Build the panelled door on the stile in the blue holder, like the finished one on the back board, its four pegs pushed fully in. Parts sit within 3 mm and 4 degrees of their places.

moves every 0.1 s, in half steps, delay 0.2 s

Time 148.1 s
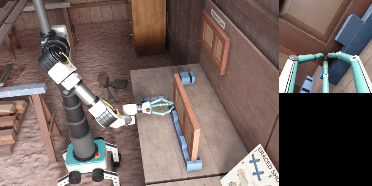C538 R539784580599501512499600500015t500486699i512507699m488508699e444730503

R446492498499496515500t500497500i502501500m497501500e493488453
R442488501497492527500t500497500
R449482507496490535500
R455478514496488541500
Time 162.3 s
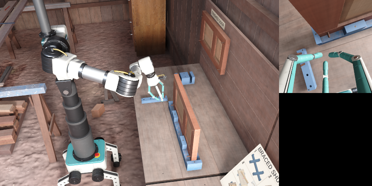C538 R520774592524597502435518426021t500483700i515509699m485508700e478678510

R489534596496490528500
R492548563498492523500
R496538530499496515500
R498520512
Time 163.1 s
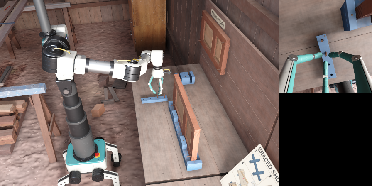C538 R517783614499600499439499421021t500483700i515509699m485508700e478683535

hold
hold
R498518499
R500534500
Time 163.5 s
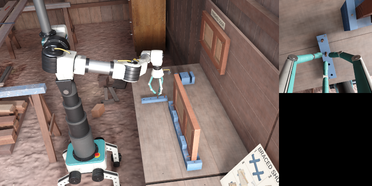C538 R517783614500600500439500421021t500483700i515509699m485508700e478683535

R498534499
R499518502
R499508502
R497508501
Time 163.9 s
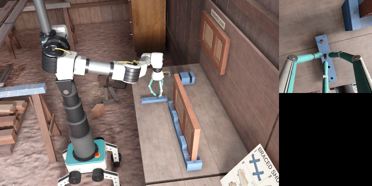C538 R517788614500600500439500421021t500483700i515509699m485508700e477686536

hold
hold
hold
Rt500505500i497498500m505498500
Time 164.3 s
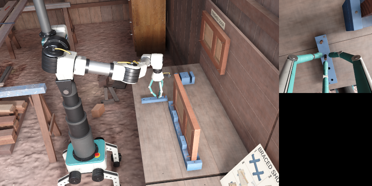C538 R517789614500600500439500421021t500483700i515509699m485508700e477687536

hold
Rt500505500i497498500m504497500
Rt500505500i496498500m504497500
Rt500505500m504497500
Rt500505500i496498500m505498500
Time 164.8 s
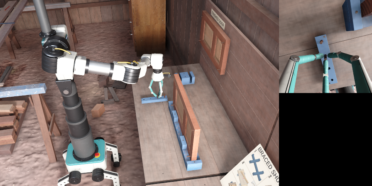C538 R517789614500600500439500421011t500489700i511507699m490506700e477687536

Rt500502500i496498500m501500500
Rt500503499i496498499m505497498
Rt500507497i492495496m510494495
Rt500508497i491494496m511493495
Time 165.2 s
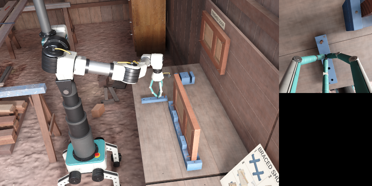C538 R517789614500600500439500421005t500492700i509505700m492505700e477687536

Rt500507497m510494496
Ri491495496
hold
hold
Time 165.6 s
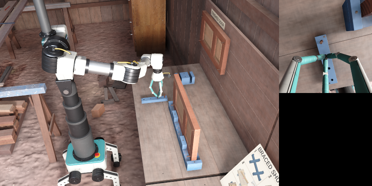C538 R517789614500600500439500421003t500493699i509505699m493504699e477687536

R497470501e506478494
R499442497501500498500
R498418476501498490500
R497414450501496479500
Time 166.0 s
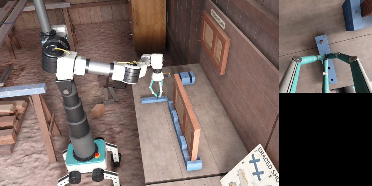C538 R517787614500600500439500421003t500493699i509505699m493504699e478684535

R498420416502496471500
R497432395503494467500
R498444380503494467500
R498450376501494467500
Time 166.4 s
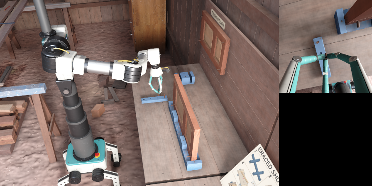C538 R518773604513599501441508420003t500493699i509505699m493504699e479675516

R498454374502494465500
R498458374502494465500
R496462373501494462500
R499462372501494462500
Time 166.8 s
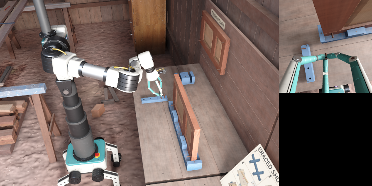C538 R519764583533594504447522418003t500493699i509505699m493504699e473672491

R499466372501496462500
R502466371502496460500i490494496m511495496
R501468373500496460500t500507497i489494495
R502468371498494459500t500508497m512494495e386502385
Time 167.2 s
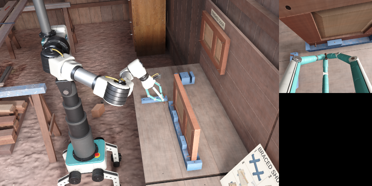C538 R521758560553585506456534417003t500493699i509505699m493504699e460672468

R503468372498494459500e379498393
R506470370500496458500t500507498i490495496m510494496e371500403
R505472372500496458500t500506498m510495496e370494413
R506472370498496457500
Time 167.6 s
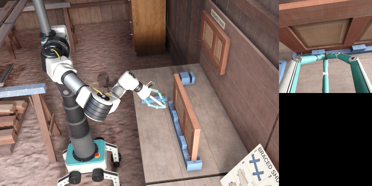C538 R523752538572569508468543415003t500494699i508505699m494504699e440672450

R508472371498496457500t500507498
R510474372498496457500
R512474372498496457500
R514474371498496457500
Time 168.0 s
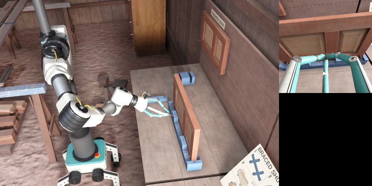C538 R526746515586549509481549415003t500493699i508505699m494504699e420670439

R518474373498498457500
R522476374498498459500
R529476383498498459500
R538480395497498461500
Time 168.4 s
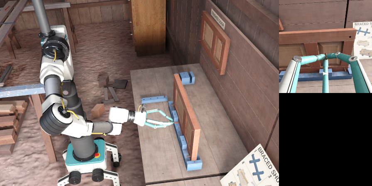C538 R530740493596526510495552414003t500493699i508505699m494504699e408668435

R552484425499498466500
R558490457499498474500
R546492485e543516516
hold
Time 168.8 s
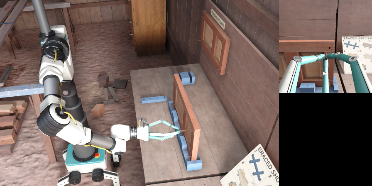C538 R537736475599505511507550414003t500493699i508505699m494504699e412670436

hold
hold
R497496501501500498500
hold
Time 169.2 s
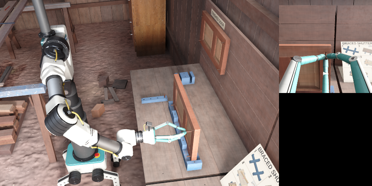C538 R542736474599500511510550414003t500493699i508505699m494504699e415671437

hold
hold
R495498507500502500500
R495498509501504498500
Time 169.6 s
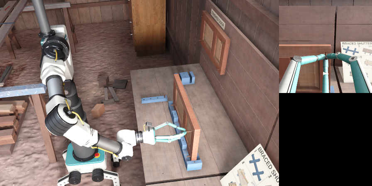C538 R542735474599500511510550414003t500493699i508505699m494504699e415671437

R497498509
R500498506
R505496504
R508496503
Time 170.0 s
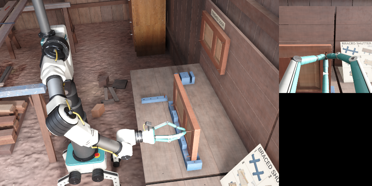C538 R542736475600499510509550414003t500493699i508505699m494504699e416671437

R509496503
R511496504
R516496504
R518496504
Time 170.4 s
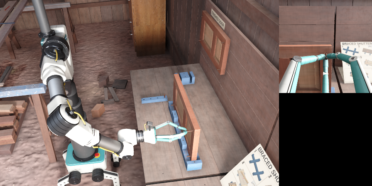C538 R544736475600499510509550414003t500493699i508505699m494504699e417672438

R520496505
R520496505
R518496504
R513498505
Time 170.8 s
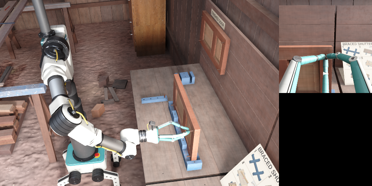C538 R547735475600499510509550414003t500493699i508505699m494504699e419673439

R509498503
R505496504
R503496503
hold
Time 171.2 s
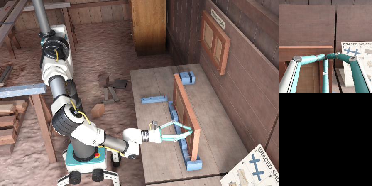C538 R550736475600499510509550414003t500493699i508505699m494504699e420673439

hold
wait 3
R497496503
hold
hold
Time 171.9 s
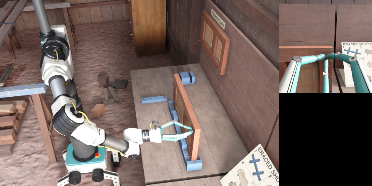C538 R550736476600499510509550414003t500493699i508505699m494504699e421674440

R497496503t500504498i493497497m507496497
Rt500502499i498499499m503499499
Rt500499500i501500500m499500500
Rt500499500i501500500m499501500
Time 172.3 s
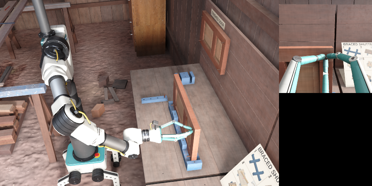C538 R550735476600499510509550414004t500493699i509506699m493504699e420673439

Rt500498500i501501500m498501500
Rt500498500i502501500m498501500
Rt500494500i504502500m496502500
Ri503502500
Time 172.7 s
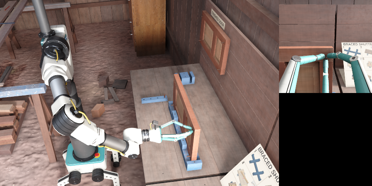C538 R550735476600499510509550414009t500491699i511506699m491505700e420673439

Ri501500500
Rm499501500
R493496502
R468496501499500502500
R440496502500500506500t500497501i502501501m497501500
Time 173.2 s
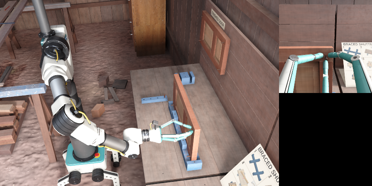C538 R550735476600499510509550414016t500486699i513507699m488508700e420673439

R410496519500500517500
R400496543501500528500t500498500m498501500
R408496580502500537500
R427498608502500541500
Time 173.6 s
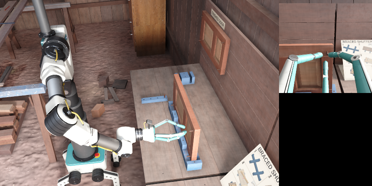C538 R537736478599507509504551414021t500483700i515508700m485509700e411669436

R447500630502498541500
R463504638502500541500
R475506642502500541500e556512516
R485506643502500543500
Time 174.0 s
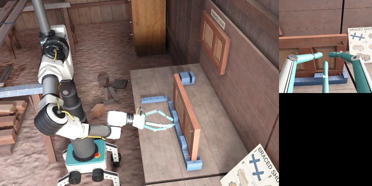C538 R527738497595531509492552415021t500483699i515508700m485509700e408668435

R491508643502502543500
R493510644501502545500
R496514643499502544500
R500514642499502544500
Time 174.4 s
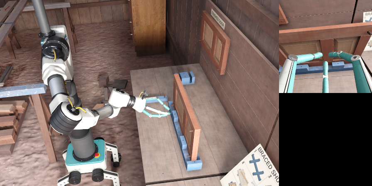C538 R525741522584553509478549416021t500483699i515508700m485509700e425671441

R504514644500504542500e638490594
R504514642500504542500
R507516641500506542500
R510518639498506542500
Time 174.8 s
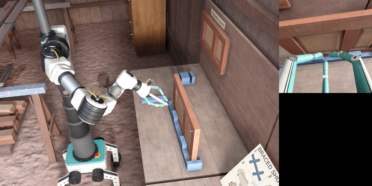C538 R525745546568573508465542416021t500483699i515508700m485509700e449670457

R511522640498506542500
R511524640498504540500
R511528640498504540500
R512532638499506538500
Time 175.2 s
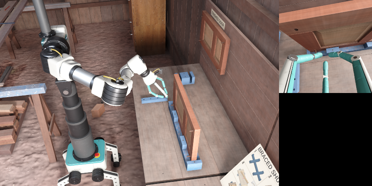C538 R526750570549587506454531417021t500483699i515508700m485509700e468667480

R515536637499506538500
R515544635497506537500
R515554631498506535500
R513566624498506535500
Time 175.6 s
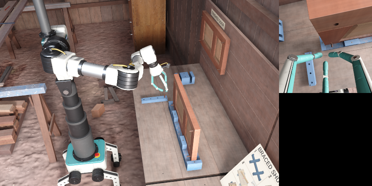C538 R527757593528596503445518418021t500483699i515508700m485509700e478668506

R513578607497506531500
R511588587498504529500
R510590557498504523500
R504584531498504516500
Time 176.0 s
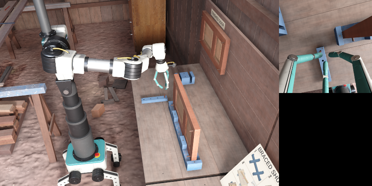C538 R528771612507600501440505420021t500483699i515508700m485509700e480676533

R502556511
R499528502
hold
R498500499
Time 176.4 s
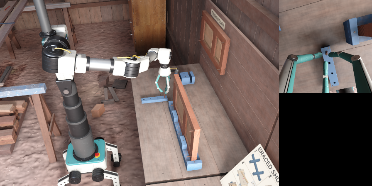C538 R529782616499600500439499421021t500483699i515508700m485509700e476683545

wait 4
R498498499
hold
hold
hold
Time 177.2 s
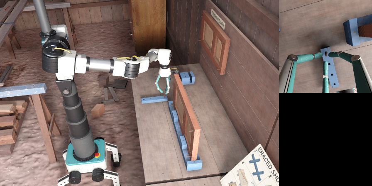C538 R529783616500600500439500421021t500483699i515508700m485509700e476684544

R498518499e496506511
R498534499
R498534499
R499518502
R499508502
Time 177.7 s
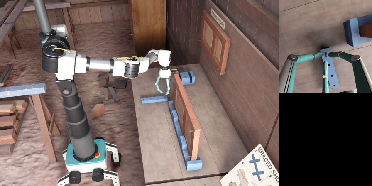C538 R529786615500600500439500421021t500483699i515508700m485509700e476685546

R497508501
hold
hold
R498500499
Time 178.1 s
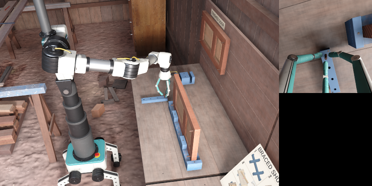C538 R529789616500600500439500421021t500483699i515508700m485509700e475686547

Rt500503500i497499500m503498500
Rt500505500i495497500m505497500
R497498501t500505500i495497500
Rt500505500i495497500m505497500
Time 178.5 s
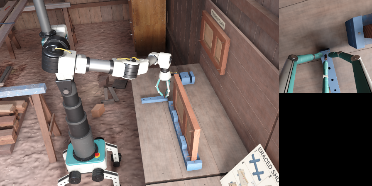C538 R529789615500600500439500421015t500486699i512507700m488507700e475687546

Rt500505500i495497500m505497500
Rt500505500i495497500m505497500
Rt500501500i498499499m502499499
Rt500504498i493496497m507496497
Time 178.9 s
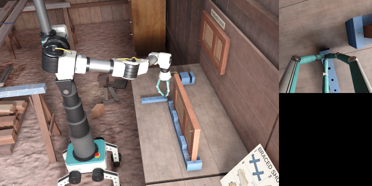C538 R529789615500600500439500421005t500491700i508504700m492505700e475687546

Rt500509496i488493494m512493494
Rt500511495i485492493m514492493
Rt500510496
hold
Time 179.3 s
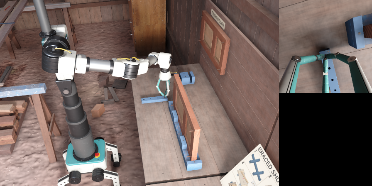C538 R529789615500600500439500421003t500492699i507504699m493504699e475687546

hold
R497468501
R498442499501500498500
R494420494508500488500
R488418485517500476500e525454388
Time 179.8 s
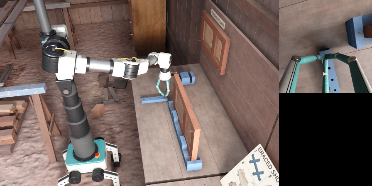C538 R529787615500600500439500421003t500492699i507504699m493504699e476685545

R480422472522502468500
R477428464524504464500
R472436460522504461500
R470444459521504459500
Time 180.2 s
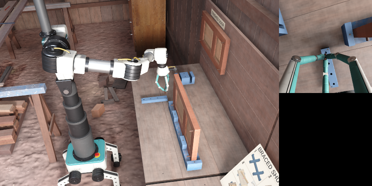C538 R529774613514599509439516422003t500492699i507504699m493504699e479677523

R470448459519502458500
R470452459517504457500
R472454458514504456500
R472456458512506455500
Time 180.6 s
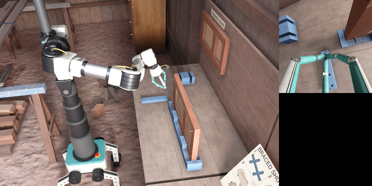C538 R526763606538590520444540427003t500492699i507504699m493504699e476678503

R476458460510506455500
R476460460510506455500
R479462458508506454500
R479462458507506451500
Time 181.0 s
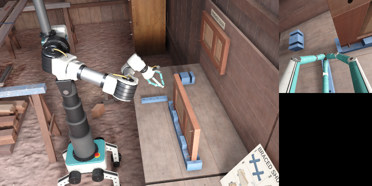C538 R523755599561576524455558432003t500492699i507504699m493504699e471683492

R481464459504508453500
R484464460502508452500
R486466461500510451500
R490468462500510451500
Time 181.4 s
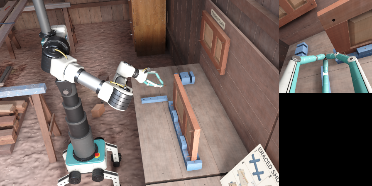C538 R521748591580555524470571436003t500492699i506504699m493504699e466690486

R494468464500510453500
R499470466498510453500
R509472469498510453500
R521478476497510454500
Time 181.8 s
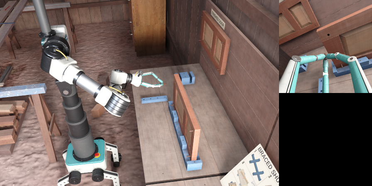C538 R521741584593531519487577437003t500492699i506504699m493504699e462696484

R537484486497510461500
R548492496496508469500
R538496501499506480500
R520498503
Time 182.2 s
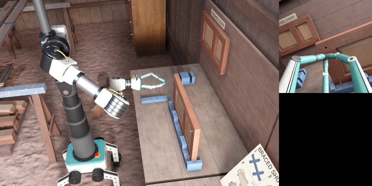C538 R526736579599506513503577437003t500492699i506504699m493504699e462699488

hold
hold
hold
R501498504499502497500
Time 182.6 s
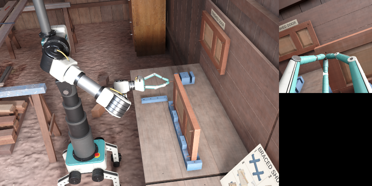C538 R530735579599500511507577436003t500492699i506504699m493504699e463700489

R504498506499506497500
R507498505
R509498505
R511498504
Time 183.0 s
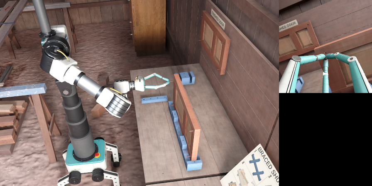C538 R531735579600499509507576436003t500492699i506504699m493504699e463701491

R511496504
R516498504e506490502
R518498504
R520498503
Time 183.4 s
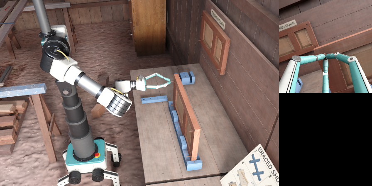C538 R533735580600499508506576436003t500492699i506504699m493504699e464701492

R520498505
R518496504
R516498504
R511498504
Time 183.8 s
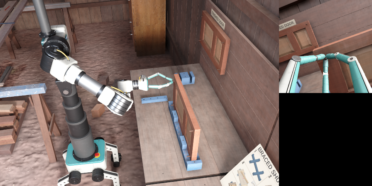C538 R537736580600499508506576436003t500492699i506504699m493504699e465699493

hold
hold
R499498502
hold
